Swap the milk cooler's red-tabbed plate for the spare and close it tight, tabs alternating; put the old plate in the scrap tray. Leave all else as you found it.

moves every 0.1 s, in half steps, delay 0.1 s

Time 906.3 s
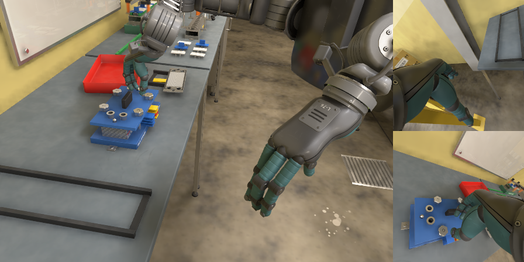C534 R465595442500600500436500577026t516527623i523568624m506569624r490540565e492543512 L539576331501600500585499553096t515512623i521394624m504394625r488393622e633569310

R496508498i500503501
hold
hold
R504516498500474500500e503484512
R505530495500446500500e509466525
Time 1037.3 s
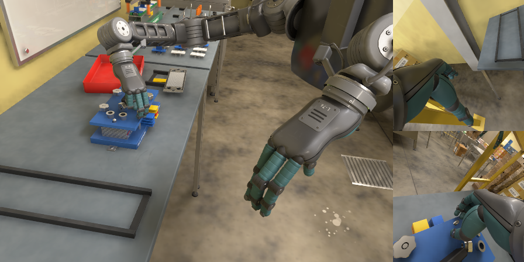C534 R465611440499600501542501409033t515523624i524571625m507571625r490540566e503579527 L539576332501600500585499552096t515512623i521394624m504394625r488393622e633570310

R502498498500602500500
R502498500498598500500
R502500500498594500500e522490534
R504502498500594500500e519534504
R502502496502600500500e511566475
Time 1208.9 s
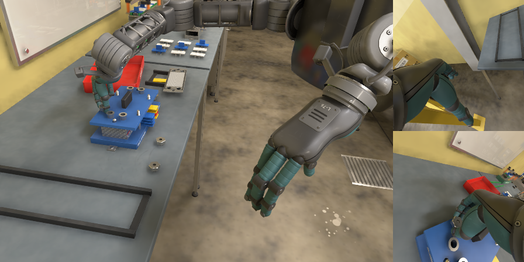C534 R439611443500600500451500587023t515528624i524566625m506565625r490540564e491556503 L539576331501600500585499553096t515512623i521394624m504394625r488393622e633570310

Rr500500497
Rr500500497
Rr500500497
hold
Rr500501497
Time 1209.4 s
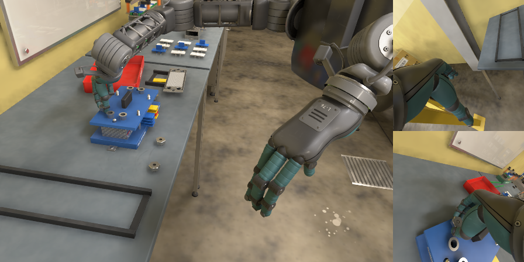C534 R439611443500600500451500587022t515528624i524565625m507565625r490540559e491556503 L539576331501600500585499553096t515512623i521394624m504394625r488393622e633570310

hold
hold
R498500498i498492498r500501499
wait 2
R500500498500484500500t503521493i499488496m499491496r500501500
R500500498500466500500t505534486i498482494m499484493
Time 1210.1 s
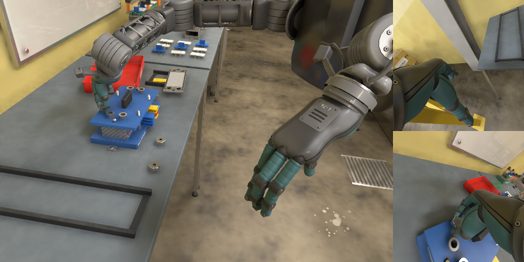C534 R439611443500600500451500587022t514528624i523565625m507565625r490542556e491556503 L539576331501600500585499552096t515512623i521394624m504394625r488393622e633570310

R500500500500446500500t506541479i497477491m499480490
R500500500500432500500e512484563
R498500500500420500500t502541479i496476491m499480491
R498498498498414500500i496475490m499482492
R498498496498412498500t495540480m500485493
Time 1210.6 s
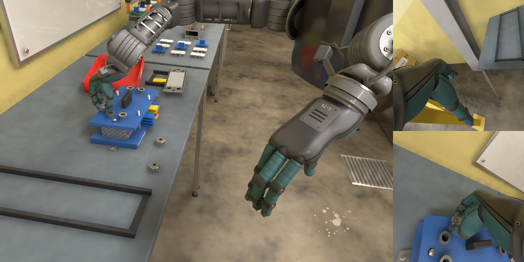C534 R439611443500600501415499553018t524530623i524566625m505561623r490543556e493554515 L539576332501600500585499552096t515512623i521394624m504394625r488393622e633570310

R498498496498412498500t491539480i497474489r500500499
R498498496498412500500
R497498494496412500500t485536481i496473489e527490555
R499498492496416500500
R501498490496424500500t484538480
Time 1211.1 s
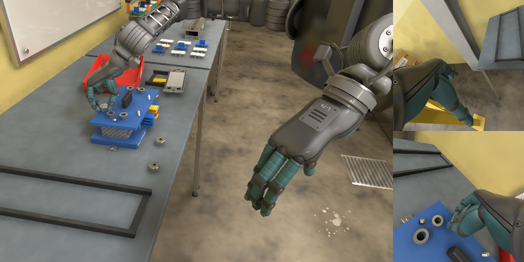C534 R439611444500600501402500478014t529533623i525566626m503558623r490543555e500553533 L539576332501600500585499552096t515512623i521394624m504394625r488393622e633570310

R503498490498450500500
Rt484540479i497473489m502490495
hold
R505498487t486541478i498470487m501491496
R503498490496492498500t489539480i499471488
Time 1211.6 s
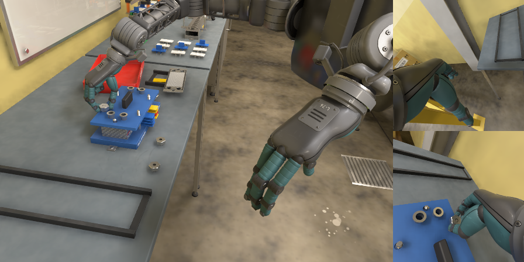C534 R438611444499600501415499447020t521530624i521569626m506561624r490543555e502552537 L539576332501600500585499553096t515512623i521394624m504394625r488393622e633570310

R508498485496480497500t512530486i498476491m499489494
R515504494500466496500t513511497i495482494m499486494
R511506507502448498500t513507499i496488496
R505508511502434498500t511505499
R501508512502426498500t509505499i497489496m500482492
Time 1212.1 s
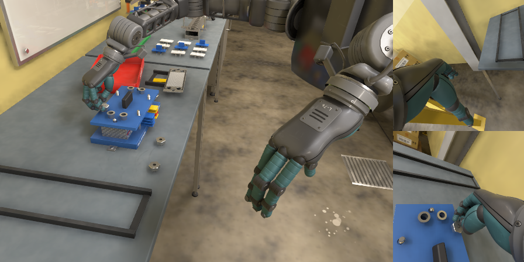C534 R439610441499600499431499428000t509558613i524553623m505562625r490543555e502552537 L539576331501600500585500553096t515512623i521394624m504394625r488393622e633570310

R500508514500424500500t508504499
R498506514500422500500m499482491
R497506512502416500500t506505499i497487495
R497506512502408500500m498481491
R495506513502404500500
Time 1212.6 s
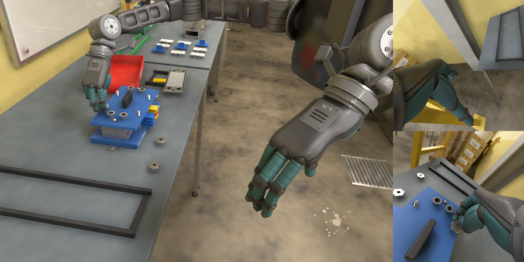C534 R439610441500600499494499400000t511558614i524554624m506560627r490543555e499556531 L539576331501600500585499553096t515512623i521394624m504394625r488393622e633570310

R496506515502408500500t507506498
R496506515502438500500t504498501i499491496m496486492r500500502
R496506515502478500500t503481507i500504500m495497496r500498506
R494506517504532500500t502467508i501514500m497508497r500499507
R496508517504576500500t503464509i501515500m499510498r500500507
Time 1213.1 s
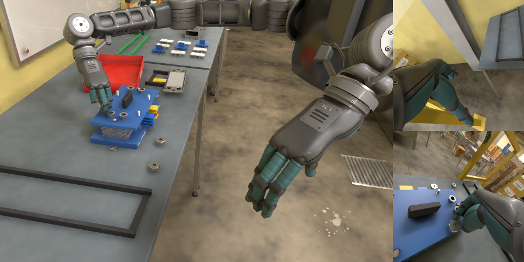C534 R439610441500600498553499415000t513557616i524557625m509561627r490542558e493559515 L539576331501600500585500553096t515512623i521394624m504394625r488393622e633570310

R498510516504596498500t502458509i500513500m499509500r500499505e533486589
R504518514502598498500t501459507i500505500r500499504
R507522507502590498500t500463504i499501500
R509522511502582498500t500462504
R510524517502580496500t501463503
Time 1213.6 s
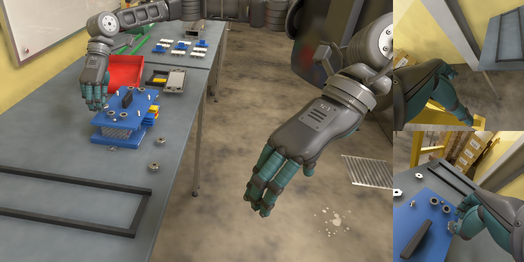C534 R438608441499600499479499402023t515534620i524572625m506571625r490541566e500555533 L538576331500600500585500553096t515512623i521394624m504394625r488393622e633569310

R512524517502578496500t503465503
R516526516503576496500t504464503
R520528516503576496500t505463502
R522528514503584496500t506461502
R524530511503590494500t507459501
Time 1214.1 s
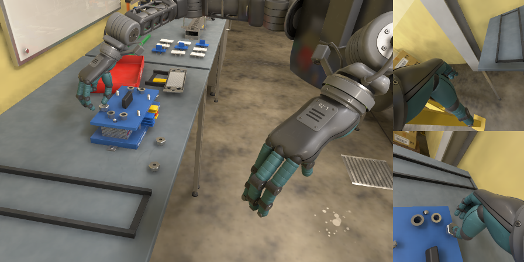C534 R436607441498600499421497438026t513531622i523572625m506571625r490541566e502554537 L538576331500600500585500553096t515512623i521394624m504394625r488393622e633569310

R525530507503596494500t507457501
R527530503503602496500t507457500e468510435
R528530499503604496500t507458500e467510423
R530532494502604496500t508459499e467514411
R531532488502604496500t509461499e470516401
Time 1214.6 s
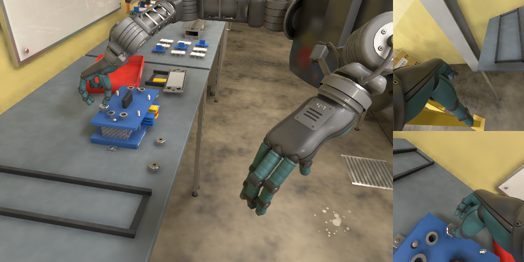C534 R435607444498600499402498522028t514528624i523572625m506571625r490541566e496555524 L537576332500600500585500552096t515512623i521394624m504394625r488393622e633570310

R528530484502604498500t506475501i500496500m500495500
R526530479502604498500t504487502e481516395
R521528477502600498500t503491502m500495500e486496401
R514524482504566500500t504491503i500496500m500494500e491488429
R507522489502528500500t505489505i500496500m500495500e498498468
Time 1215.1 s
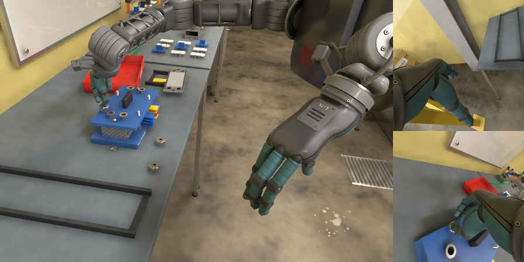C534 R438608444500600499460501592014t510538620i523568625m506567625r490541566e491556501 L539576332501600500585499553096t515512623i521394624m504394625r487393622e633570310

R505520493t505489506m500494500e498504486
Rt505489505i500496500m500499499
R505520493502500500500t505491505i500496500m500500499
R505520493502496500500t505491505i500496500
R503520496500462500500t505491505i500501500e501486526
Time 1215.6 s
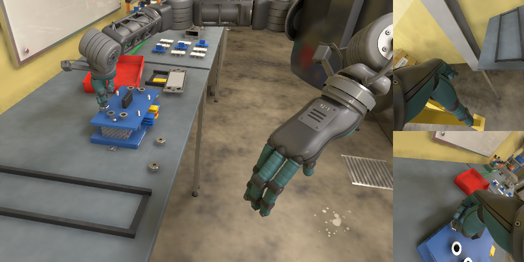C534 R438608443500600500471500596006t510543619i524563625m506564626r490541566e490554498 L539576332500600500585499553096t515512623i521394624m504394625r488393622e633570310

R504520498500422500500t505492505e505476562
R506520499500402498500t505492505i500501500m500499500e509478577
R508520499500396498500t505494504e519494588
R508522499500396498500t504493502i500498499m500498499e523506592 Le500504500
R508522501500396498500t504496501i499496499m500496498r500500498e529508591
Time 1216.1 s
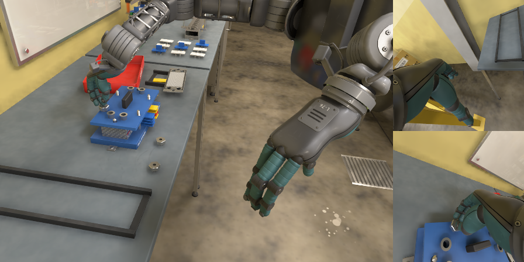C534 R438608442499600500419500559004t511545621i524564626m506564626r490541566e492549513 L538576331500600500585500553096t515512623i521394624m504394625r488393622e633570310

R508522503500396498500t504497501i499496499m500495498r500500497e532504585
R508520503500396500500
R508520501498400500500r500500498
R508520501498406498500m500498500
R508518501500412498500r500500499
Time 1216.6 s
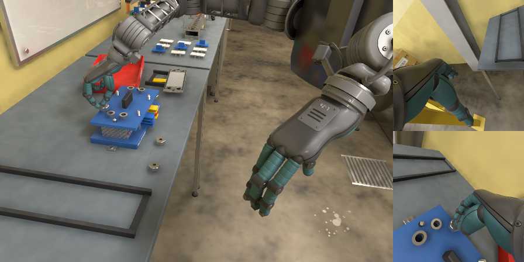C534 R438608443499600500405499470000t515546620i523560625m506561624r490541563e500550533 L538576331500600500585500552096t515512623i521394624m504394625r488393622e633570310

R506518501500420498500r500500499
R506518503500424498500
R504518503500426498500e498504496
R504518503500426498500e490506483
R504518503500424498500e482520470
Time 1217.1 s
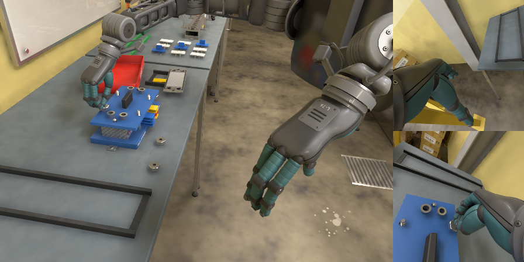C534 R438608442499600500450499414000t516545621i523560625m506560624r490541562e502551537 L539576331500600500585500553096t515512623i521394624m504394625r488393622e633570310

R504518503502416498500e476536454
R504518502502406500500
R504518502500398498500
R504518503500400498500
R504516503502432498500t498493502i501501500m500502500
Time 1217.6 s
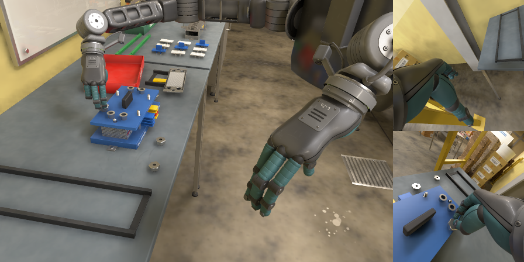C534 R438608442499600499527499404000t518545621i523561625m506560624r490541562e496556524 L539576331501600500585500553096t515512623i521394624m504394625r488393622e633570310

R504518503502476500500t497485503i501506501m500507501r500500502
R505518505504532500500t497479503i501510501m500511501r500500504
R505518507504576498500t497477504i501511501e525492578
R503518510502596498500t497475504i500507500e531486587
R503518512502596498500t498472504i500503500m500502500
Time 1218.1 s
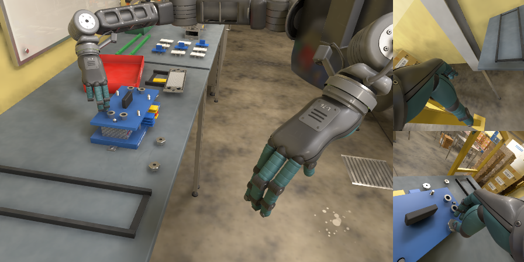C534 R439608441499600499530499405014t516540620i524569625m506569625r490541565e495557522 L539576331501600500585500552096t515512623i521394624m504394625r488393622e633570310

R505518511502590498500t498469504
R507518511502582498500t499469504
R508520513502578496500t500468504i500499500
R510520515502578496500t501466504
R511524511502576498500t502477502
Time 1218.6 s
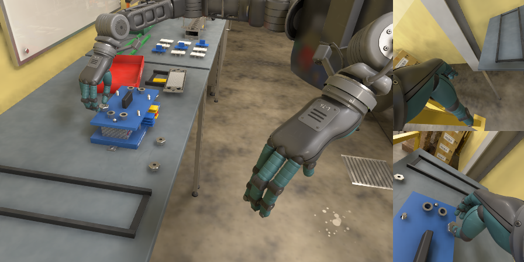C534 R437607441499600499453499412031t513525622i524572625m506571625r490541566e502553536 L538576331500600500585500553096t515512623i521394624m504394625r488393622e633570310

R504502498500576500500t501508500
R498500496500582500500t500518500
R498500498502590500500t500517500
R500502502502596500500t500510500
R500500500502602502500e468504435
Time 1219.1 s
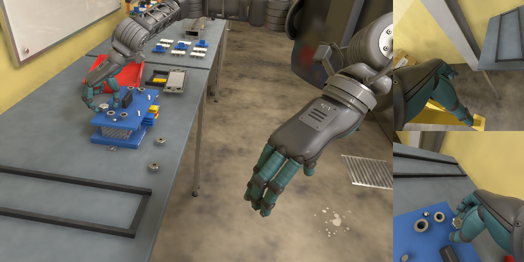C534 R439610443500600500406500467038t515518625i524571625m506571625r490541566e501553534 L539576331501600500585499552096t515512623i521394624m504394625r488393622e633570310

R498500498502606502500
R498500498502606500500e467506411
R500502500502606500500
R500500500502606500500t500503499i500498500m500498500
R502502500502606498500t500505500i500495500m500495500e482508403
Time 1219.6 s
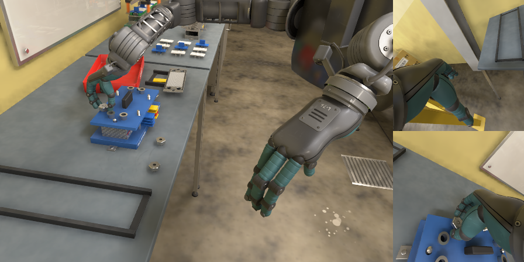C534 R439610443499600499418500557034t515522625i524571625m506571625r490541566e493555514 L539576331501600500585499553096t515512623i521394624m504394625r488393622e633570310

R502502500502604498500t500505500e487484409
R500498500502576500500t500504500i500495500m500495500e492474432
R498496500502534500500t500505500i500498500m500501500
R500500500t500506498i499497499m500497499
Rt501513496i499495498m500494497r500500497
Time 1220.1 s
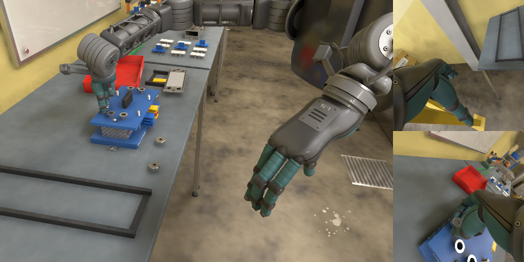C534 R439610443500600500477500597025t515527625i524566626m506567626r490541566e490553496 L539576331501600500585499553096t515512623i521394624m504394625r488393622e633570310

Rt502520493i498491497m500490496
Rt502519494r500500497
R500498500500488500500i499490497r500500497e501488512
R498498502500450500500r500500497e501470540
R498500502498412500500
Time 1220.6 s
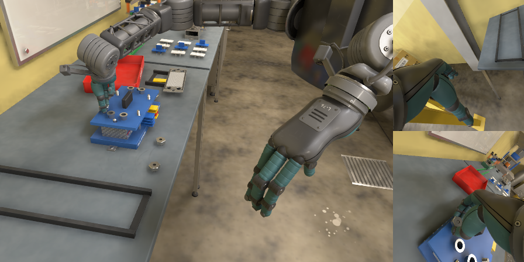C534 R439610443500600500474500597022t515529624i524566625m506566625r490541562e490553496 L539576331501600500585499552096t515512623i521394624m504394625r488393622e633570310

R500500502498396500500r500500497
R500500502498394500500
R500500500498394500500
R500500500498394500500i498492498m499492498r500501498
R500500500498394500500e532500585
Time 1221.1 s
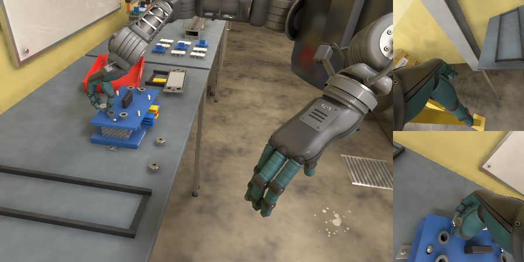C534 R439610443500600500409500541021t516529624i524565625m506566624r490541558e493549518 L539576331501600500585499552096t515512623i521394624m504394625r488393622e633570310

R500500500498396500500
R500500498498400500500r500501499
R500500498498406500500
R498500498498416500500
R498500498498424500500e508498515
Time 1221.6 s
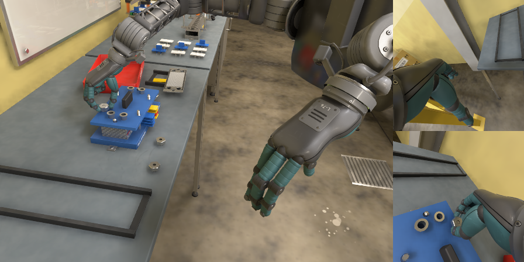C534 R439610443500600501412500452021t516529624i523565625m505565625r490542556e501549536 L539576332501600500585499552096t515512623i521394624m504394625r488393622e633570310

R498498498498426500500
R498498498498428500500
R498498496498428500500t500519494r499501499
R498498496498424500500
R498498496500416500500e476532454
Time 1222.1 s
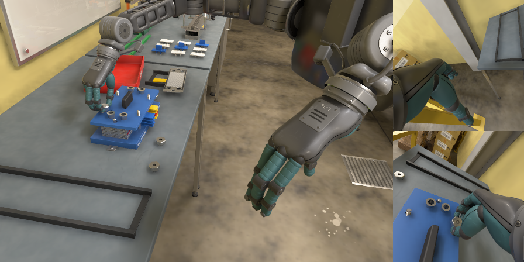C534 R439610443500600500462500408021t516528624i523565625m505565625r490543556e502551536 L539576332501600500585499552096t515512623i521394624m504394625r488393622e633570310

R498498496500408500500
R498498496500400500500t498519494m501494498
R498498496500400500500t498516495i499493498m501495498
R500496496500430500500t499506498i500497499m500498499e475502426
R500498496500474500500t500499500i500501500m499501500
